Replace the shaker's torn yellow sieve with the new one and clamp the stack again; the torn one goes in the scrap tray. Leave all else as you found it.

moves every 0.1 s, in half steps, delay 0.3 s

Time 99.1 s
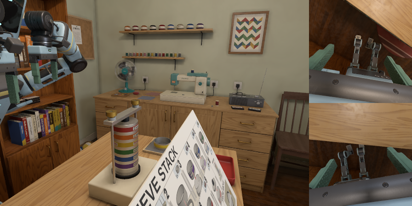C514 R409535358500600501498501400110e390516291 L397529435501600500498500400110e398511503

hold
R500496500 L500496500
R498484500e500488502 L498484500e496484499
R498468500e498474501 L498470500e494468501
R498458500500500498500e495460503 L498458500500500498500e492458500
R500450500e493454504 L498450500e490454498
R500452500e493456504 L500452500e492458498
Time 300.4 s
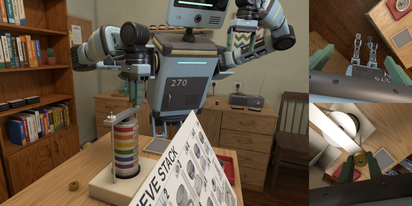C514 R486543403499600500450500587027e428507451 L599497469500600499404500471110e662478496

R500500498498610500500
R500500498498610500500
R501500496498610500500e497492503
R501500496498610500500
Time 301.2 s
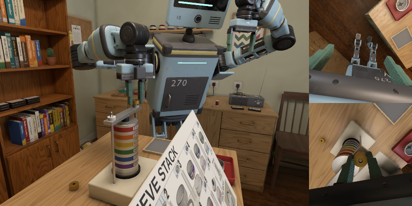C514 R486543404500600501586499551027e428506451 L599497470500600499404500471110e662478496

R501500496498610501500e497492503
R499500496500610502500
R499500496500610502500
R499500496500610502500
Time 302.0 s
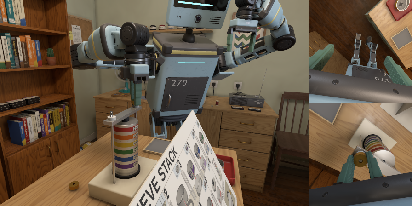C514 R486543404500600500532500405027e428505451 L599497470500600499404500471110e662478496

R499500498500522500500
hold
hold
R499500498500500500515
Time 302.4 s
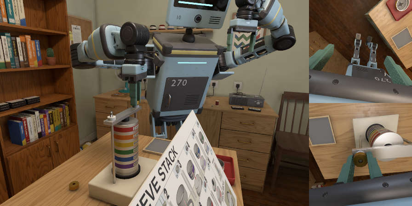C514 R486543403500600500476500403027e427505451 L599497469500600499404500471110e662478496

R499500498500500502514
hold
R500500500500498500500
hold
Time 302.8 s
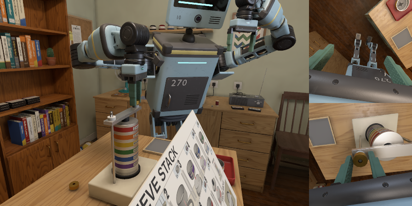C514 R486543403500600500473500404041e427505451 L599497469500600499404500471110e662478496

hold
R500482500
R498464501500498500500
R483468504500492500500
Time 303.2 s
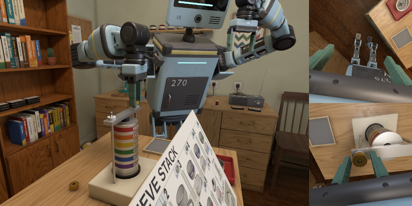C514 R486543403500600500474500403041e428505451 L599497469500600499404500471110e662478496

R460486505500484500500
R432510503500468500500
R414528499500450500505
R412546490500438500500
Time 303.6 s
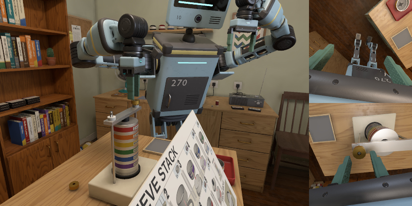C514 R483537404500600500478500402041e427503451 L599497469500600499404500471110e662478496

R418558483500430500500
R427568479500424500500
R434572474500420500508
R439578471500418500500
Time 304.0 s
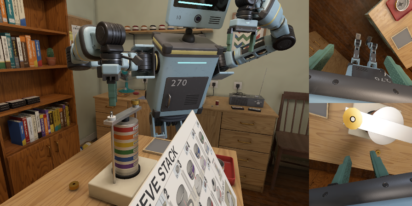C514 R465545402500600500518500402041e419507460 L599497469500600499404500471110e662478496

R444582468500416500500e497510503
R448584465498416500500e503510495
R458584461498416500500e509512488
R467588457498420500500
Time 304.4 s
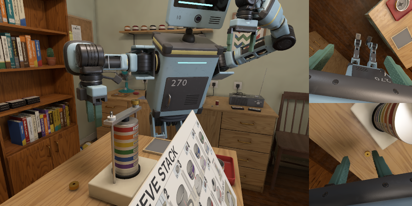C514 R451561397500600501571500429049e416511465 L599497469500600499404500471110e662478496

R476588453498426500500
R483590457498434500500
R490592463498442500500
R490576473498456501500
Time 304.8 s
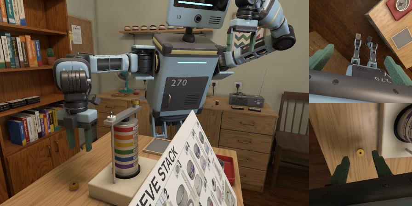C514 R441580388500600501599500483049e418514462 L599497469500600499404500471110e662478496

R489556485498472501500
R494530492
R500508498500496500500
R502500499
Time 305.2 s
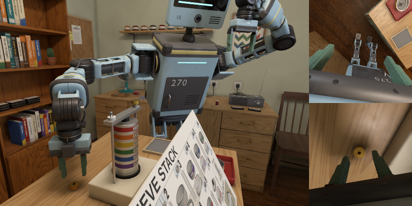C514 R438598381500600500598500522049e424521455 L599497469500600499404500471110e662478496

hold
hold
R500514500
R500528498
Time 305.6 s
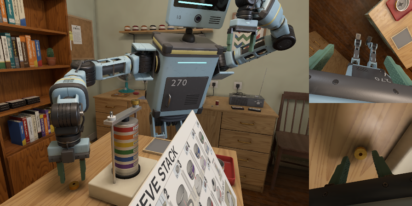C514 R438601381500600500597500526049e426522453 L599497469500600499404500471110e662478496

R502532499
R500526500
R500514500
hold
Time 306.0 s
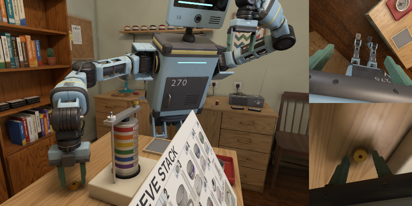C514 R438605380500600500597500526049e427524453 L599497469500600499404500471110e662478496

R500500500
R500500500500500500469
hold
hold
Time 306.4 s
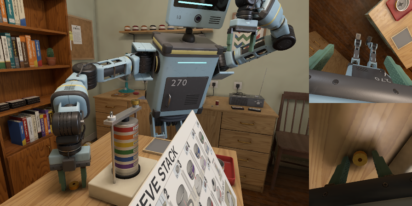C514 R438607380500600500597500526049e428525452 L599497469500600499404500471110e662478496

hold
hold
hold
R500488500
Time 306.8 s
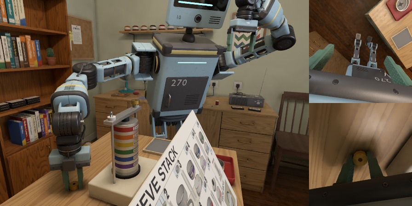C514 R438607380500600500597500526028e428525452 L599497469500600499404500471110e662478496

R500472502500496500500
R499440506500476500500
R499414512500452500500
R498400518500432498500
R495398519500418498500
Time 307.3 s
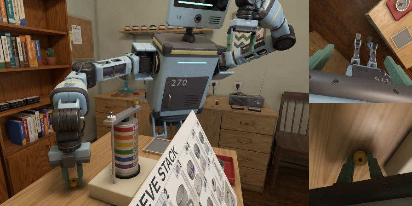C514 R438603381500600500596500529028e427524453 L599497469500600499404500471110e662478496

R497402512500412500500e484466515
R500408502502410500500
R504414493502410500500
R507420489500410500500
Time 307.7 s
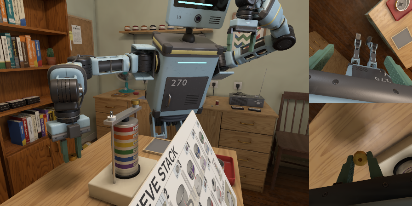C514 R437581384500600499566500575028e420517459 L599497469500600499404500471110e662478496

R512420484500410500500
R517422481500410500500
R526426477500410500500
R534430475500410500500e532470468
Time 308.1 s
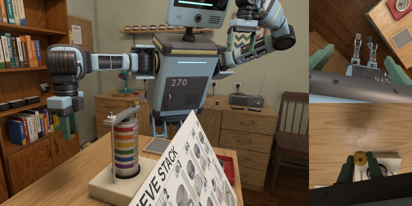C514 R438562383500600500504500600028e420511458 L599497469500600499404500471110e662478496

R545434473500410500500
R554436471500410500500
R568448471500410500500
R581458469500412500500
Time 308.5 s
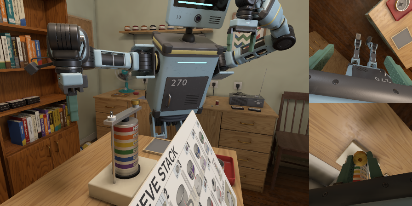C514 R445546377500600500439500580028e426506452 L599497469500600499404500471110e662478496

R591476470500420502500
R590490476498436501500
R563504486498458500500
R532510493500480498500
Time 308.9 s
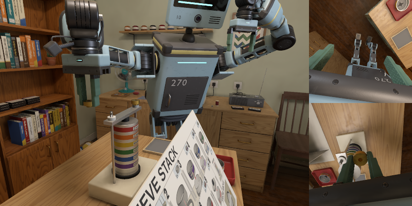C514 R461535371500600500403500525028e438501443 L599497469500600499404500471110e662478496

R511508496500494498500
R502504499500498500500
hold
hold
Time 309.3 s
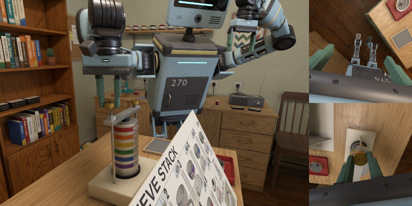C514 R473536368500600500400500497028e446500438 L599497469500600499404500471110e662478496

R500504510
R497508520
R498508518
R500508510
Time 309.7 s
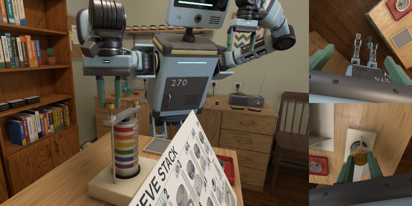C514 R473536368500600500400500497028e446500438 L599497469500600499404500471110e662478496

R501512502
R500516500
R500510500
hold
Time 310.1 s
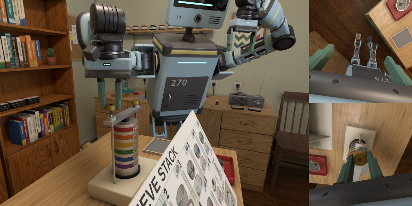C514 R472539371500600500400500497028e442502440 L599497469500600499404500471110e662478496

hold
hold
R500506500
R500512500
hold
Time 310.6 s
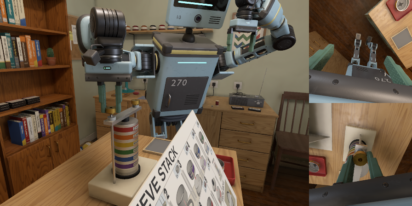C514 R473540371500600500400500497028e442503440 L599497469500600499404500471110e662478496

hold
R500502500500520500500
R500502500500544500500
R500502500500570500500e498494501
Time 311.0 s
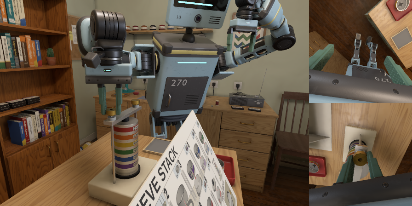C514 R473542371500600500400500497028e442503440 L599497469500600499404500471110e662478496

R500502500500594500500
R498502500500606500500
R498502500500608500500
R498502500500606500500
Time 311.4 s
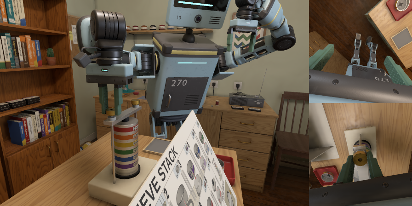C514 R473542371500600500407500537028e442503440 L599497469500600499404500471110e662478496

R498502500500606500500
R498502501502608500500
R498502501502608500500
R498502501501608502500e499494504
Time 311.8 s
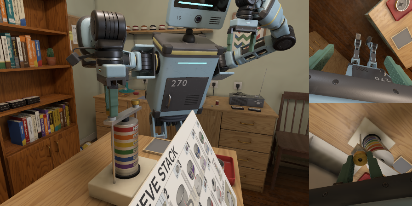C514 R473542371500600500463500593028e442503440 L599497469500600499404500471110e662479496

R498502501502608500500
R497502503502606500500
R497502503500606500500
R500502502500608500500
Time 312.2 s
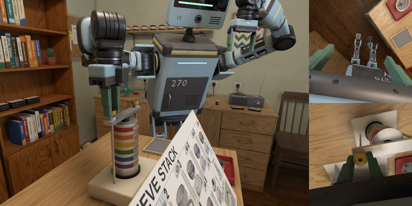C514 R473542371500600500543500590028e442502440 L599497469500600499404500471110e662479496

R500502502502608500500
R500502502502606500500
R500502502502606500500
R500502502502606500500
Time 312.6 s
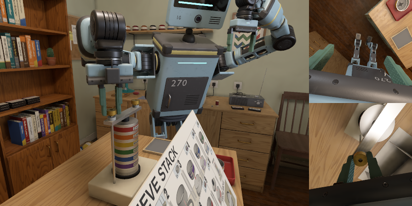C514 R473542371500600500595500531027e442503440 L599497469500600499404500471110e662479496

R500502502502608500500e500494502
R500502502502608500500
R500502502502606500500
R500502502502606500500
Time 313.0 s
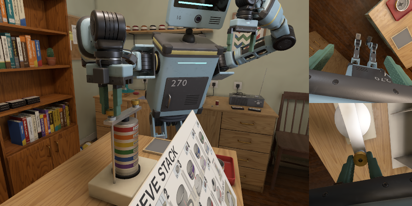C514 R473542371500600499588500452027e442503440 L599497469500600499404500471110e662479496

R500502502502608500500
R500502502502608500500
R500502502500606500500
R500502502500606500500
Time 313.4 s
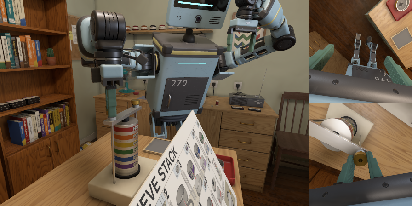C514 R473542371500600499525499403027e442502440 L599497469500600499404500471110e662479496

R500502502502600499500e500498502
R500502502502562500500
R500502502500522500500
hold
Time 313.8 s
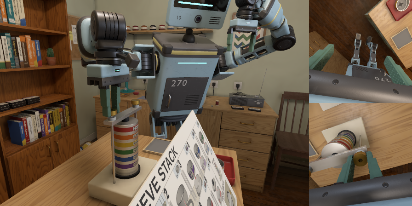C514 R473542371500600499447499415027e442503440 L599497469500600499404500471110e662479496

hold
R500500500500500500500
hold
hold
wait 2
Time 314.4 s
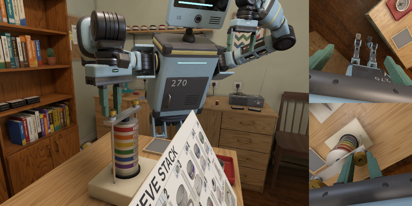C514 R473542371500600499432499427027e442502441 L599497469500600499404500471110e662479496

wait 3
R500500500500498500515
R500502500500492500510
R500502502502478500500
R500500502502442500500
R502500500500408500500
R500500500500394500500
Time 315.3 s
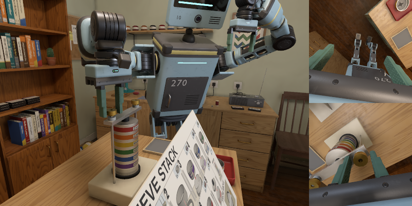C514 R472542371500600500436499423037e442502441 L599497469500600499404500471110e662478496

R500500500500392500500
R500500500500390498500
R500502500500390498500
R500502500500392500500
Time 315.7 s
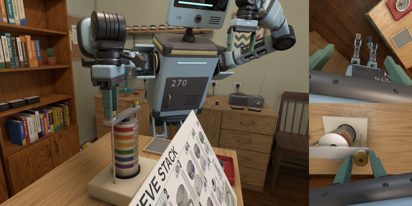C514 R472542371500600500499500400037e442503440 L599497469500600499404500471110e662478496

R500500500500392500500e500494502
R500500500500390500500
R500498498498392500500
R500500500500392500500
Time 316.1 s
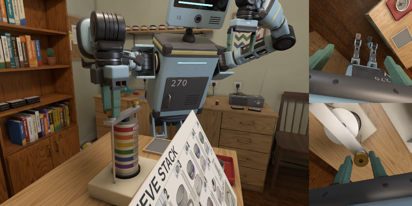C514 R473542371500600500573500432037e442503440 L599497469500600499404500471110e662478496

R500500500500390500500
R500500500500390500500
R500500500500390500500
R500500500500390498500
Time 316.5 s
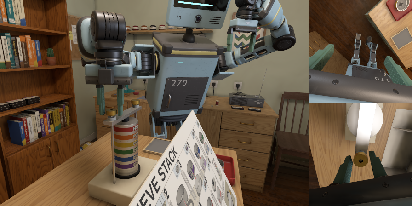C514 R473542371500600500600500508037e442503440 L599497469500600499404500471110e662478496

R500500500500392498500
R500500500500392500500e500494500
R500500500500392500500
R500500500500390500500
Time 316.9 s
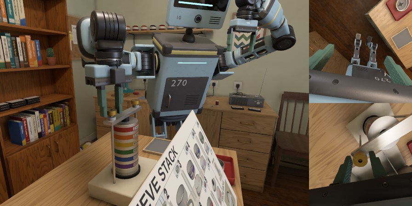C514 R473542371500600500561500579037e442503440 L599497469500600499404500471110e662478496

R500500500500390500500
R500500500500392500500
R500500498500392498500
R500500500500390498500
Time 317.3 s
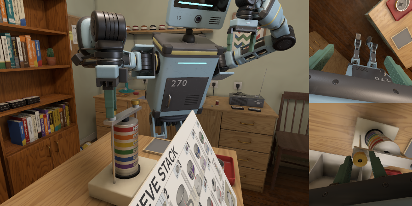C514 R473542371500600500482500598037e442503440 L599497469500600499404500471110e662479496

R500502500500390500500
R500502500500392500500e500494502
R500500500500400500478
R500498500500446500500
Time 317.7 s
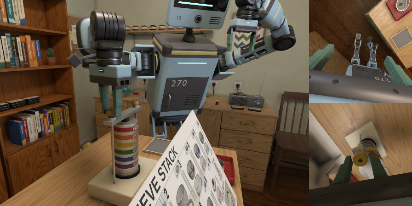C514 R473542371500600500415500553037e442504440 L599497469500600499404500471110e662479496

R500500500500500500500
R500500500500552500500
R500500500500590500500
R500500500500606500500
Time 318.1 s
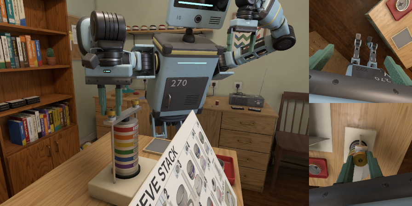C514 R473542371500600500400500502028e442503440 L599497469500600499404500471110e662479496

R500500500500610500500
R500500500500610500500
R500500500500610500500
R498500500500610500500e500494498
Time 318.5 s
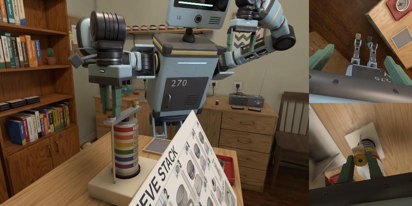C514 R473542371500600500423500564028e442503440 L599497469500600499404500471110e662479496

R498500500502608500500
R498500500502610500500
R500500500500610502500
R500500500500610502500
